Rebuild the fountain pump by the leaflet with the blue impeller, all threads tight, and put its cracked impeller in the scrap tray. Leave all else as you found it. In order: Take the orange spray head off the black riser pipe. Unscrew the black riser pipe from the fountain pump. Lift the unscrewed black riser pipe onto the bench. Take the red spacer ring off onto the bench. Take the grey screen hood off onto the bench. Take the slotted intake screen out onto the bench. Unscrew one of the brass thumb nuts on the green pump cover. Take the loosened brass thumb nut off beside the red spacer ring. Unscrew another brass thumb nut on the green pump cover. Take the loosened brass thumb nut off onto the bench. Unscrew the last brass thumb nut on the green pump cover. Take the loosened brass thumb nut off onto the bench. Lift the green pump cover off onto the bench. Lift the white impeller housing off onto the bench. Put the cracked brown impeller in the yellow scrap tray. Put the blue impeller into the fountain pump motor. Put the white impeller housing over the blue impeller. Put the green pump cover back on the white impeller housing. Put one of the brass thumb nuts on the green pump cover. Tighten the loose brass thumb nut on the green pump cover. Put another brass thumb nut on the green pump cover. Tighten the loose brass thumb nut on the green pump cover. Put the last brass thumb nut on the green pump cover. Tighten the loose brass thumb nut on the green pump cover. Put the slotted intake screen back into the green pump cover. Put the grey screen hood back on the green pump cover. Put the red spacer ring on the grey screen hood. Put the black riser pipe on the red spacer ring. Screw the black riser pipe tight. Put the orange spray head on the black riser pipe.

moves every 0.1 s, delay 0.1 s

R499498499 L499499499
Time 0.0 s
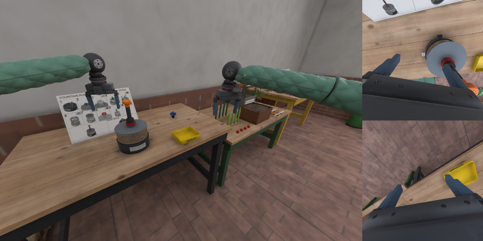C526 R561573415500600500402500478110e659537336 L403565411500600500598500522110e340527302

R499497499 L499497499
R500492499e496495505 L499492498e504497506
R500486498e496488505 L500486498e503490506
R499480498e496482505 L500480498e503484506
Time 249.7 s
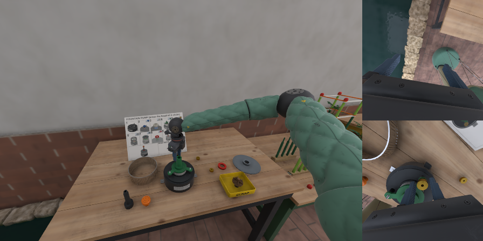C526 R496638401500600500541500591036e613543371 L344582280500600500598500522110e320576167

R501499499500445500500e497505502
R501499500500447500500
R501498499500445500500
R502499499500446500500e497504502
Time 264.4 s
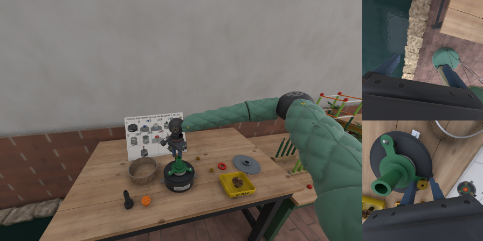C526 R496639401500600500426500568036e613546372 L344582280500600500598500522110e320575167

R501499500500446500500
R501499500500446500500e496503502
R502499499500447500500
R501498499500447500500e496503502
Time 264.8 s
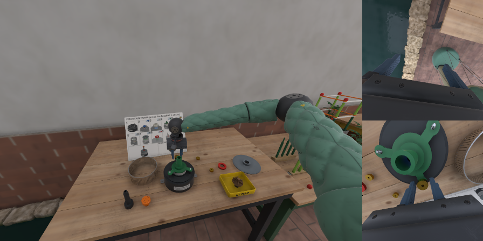C526 R496639401500600500402500481036e613547372 L344582280500600500598500522110e320575167

R501499499500446500500
R501498499500449500500e496503502
R501499499500469500500
hold
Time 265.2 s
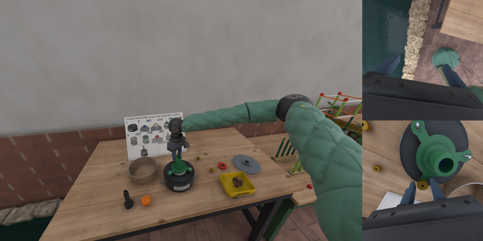C526 R496639401500600500444500417036e614548372 L344581280500600500598500522110e320575167

hold
R501498500500500500464
hold
hold
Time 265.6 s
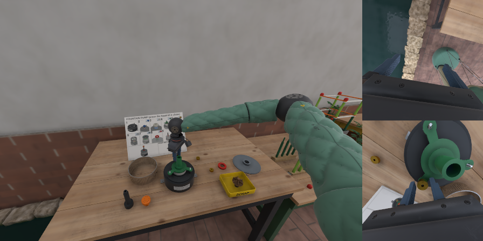C526 R496639401501600500453500412036e614548372 L344581280500600500598500522110e320575167

hold
R502499499500504500500
R502499499500523500500
R502499499500543500500e495499502
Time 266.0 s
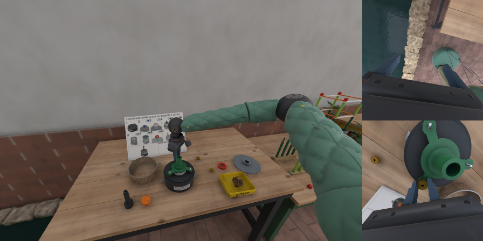C526 R496638401501600500451500413024e614548372 L344581280500600500598500522110e320575167

R501499499500553500500
R501499499500555500500
R501499499500554500500e495499502
R502499499500554500500
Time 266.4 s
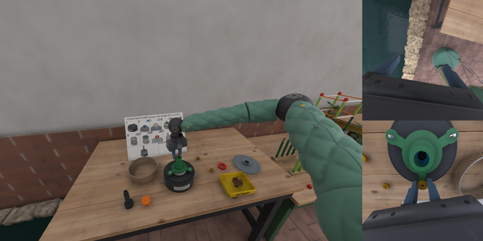C526 R496639401500600499405500468024e614548372 L344581280500600500598500522110e320575167

R501499499500555500500
R501499499500555500500e495498502
R501499499500555500500
R501499499500554500500
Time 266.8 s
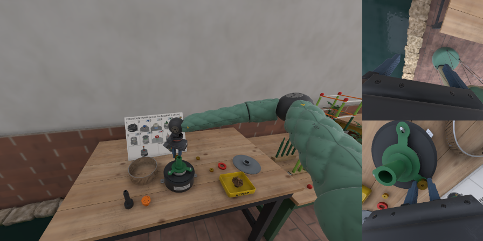C526 R496639401500600499412500548024e613547372 L344582280500600500598500522110e320575167

R501499499500554500500e494498502
R501499499500555500500
R501499499500554500500
R501499499500554500500e494498502
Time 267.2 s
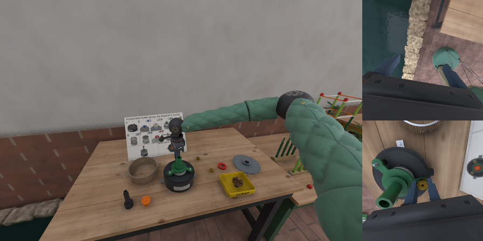C526 R496639401500600500476500597024e613545372 L344582280500600500598500522110e320575167

R501499499500555500500
R501499499500554500500
R501499499500554500500e495498502
R501499499500553500500
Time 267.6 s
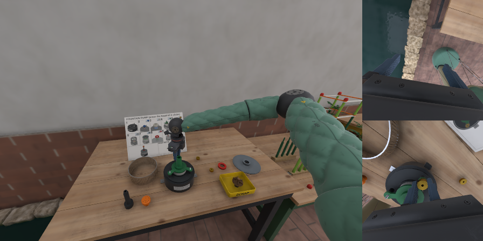C526 R496639401499600500556500583024e613544372 L344581280500600500598500522110e320575167

R501499500500554500500e494496502
R501499500500555500500
R501499499500554500500
R501499499500555500500e494497502
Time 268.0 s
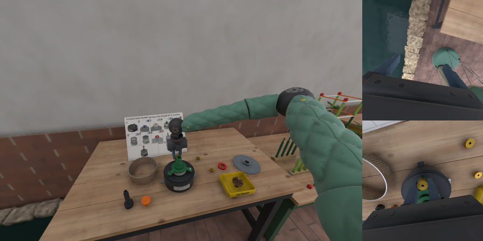C526 R496639401500600500597500526025e612542372 L344582280500600500598500522110e320575167

R501499499500556500500
R501499500500557500500e494497502
R501499500500555500500
R501499499500552500500e494497502
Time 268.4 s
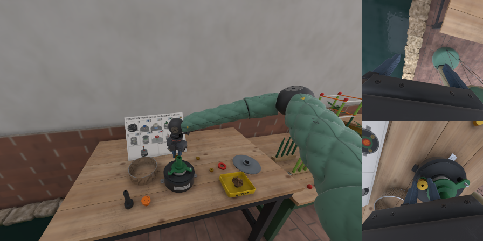C526 R496639401500600500579500439025e611540372 L344582280500600500598500522110e320575167

R501499499500533501500
R501499499500512501500
R502499500500503500500
hold
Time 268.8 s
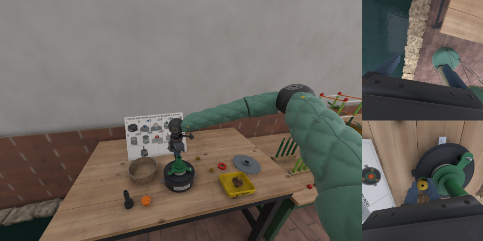C526 R496639401500600500541500409024e611539372 L344582280500600500598500522110e320575167

R502499500500501500516
hold
R501499499
hold
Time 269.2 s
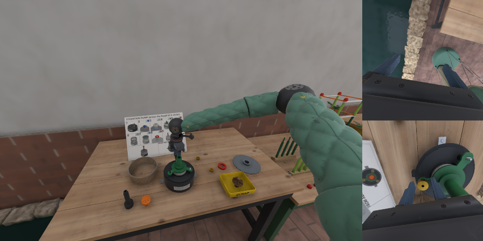C526 R496639401500600500540500408040e611539371 L344581280500600500598500522110e320575167

R501496499
R501484499
R502472499500498500500
R509469499500489500500
R517473499500477500500e514491492
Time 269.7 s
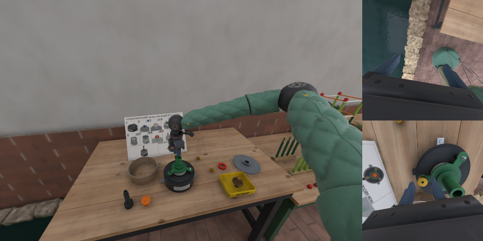C526 R496633401500600500541500409040e612536370 L344582280500600500598500522110e320575166

R526485499500465500500e521497490
R533498498500456500500e526506489
R536507498500452500500
R534510498500452500500
